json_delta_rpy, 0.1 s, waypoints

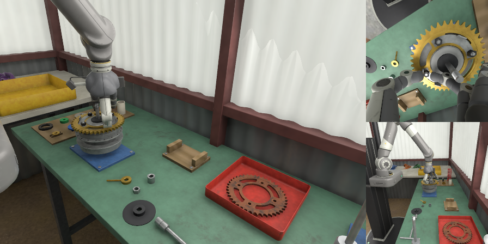R 440 116 881, 0 0 -100, 38 92 0, 13, tips 0 -19 158, 30 124 157, 0 17 160, -30 122 160. Base. Camera 140 -581 1243, 61 66 -44, 75 -66 5

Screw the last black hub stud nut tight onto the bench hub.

{"arm": {"position": {"x": 0.6, "y": 0.2, "z": 0.0}, "rotation": {"roll": 0.0, "pitch": 0.2, "yaw": -0.4}, "grip": 0.02, "thumb": {"thumb_x": 0.0, "thumb_y": 4.0, "thumb_z": 0.0}, "index": {"index_x": 0.0, "index_y": -1.9, "index_z": 1.6}, "middle": {"middle_x": 0.0, "middle_y": -4.0, "middle_z": 0.0}, "ring": {"ring_x": 0.0, "ring_y": 2.8, "ring_z": -3.4}}, "base": {"forward": 0.2, "left": 0.0, "turn_left": 0.0}}
